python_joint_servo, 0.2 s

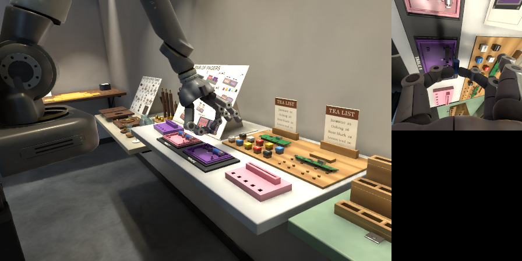R joints 18 22 20 130 -62 28 52, 529 -56 72, 24 -21 -95, 95 -14 28, 6, tips 0 -17 158, 30 98 175, 0 12 160, -30 94 176. Torso joints 783. Base. Camera -45 -681 327, 61 74 -29, 76 -65 -7
arm.servo_j([0.310, 0.386, 0.345, 2.264, -1.076, 0.487, 0.908])
arm.gripper.move(0.006)
arm.move_thumb(0.000, -0.017, 0.158)
arm.move_index(0.030, 0.098, 0.175)
arm.move_middle(0.000, 0.012, 0.160)
arm.move_ring(-0.030, 0.094, 0.176)
torso.move(0.783)
base.move(0.000, 0.000, 0.000)

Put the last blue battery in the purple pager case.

arm.servo_j([0.219, 0.425, 0.278, 2.283, -1.166, 0.459, 1.092])
arm.gripper.move(0.000)
arm.move_thumb(0.000, -0.011, 0.155)
arm.move_middle(0.000, 0.003, 0.156)
